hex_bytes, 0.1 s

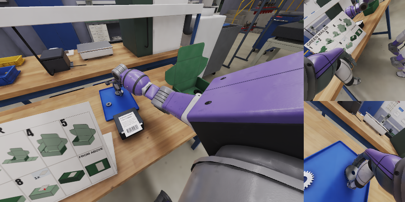R -236 466 560, 0 100 0, -57 0 82, 53, tips 15 11 124, 24 79 125, 6 80 125, -10 40 62. L -356 350 -268, 0 100 0, -9 0 -100, 42, tips 15 -18 124, 21 -75 125, 4 -75 126, -13 -76 122. Base. Head -50 45. Camera 484, 0 71 71, 100 0 0

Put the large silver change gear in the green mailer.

8008007CB800800800990800800800800800800800800800800800800800800800800800800902800800800800800800800800800800800800800800800800800
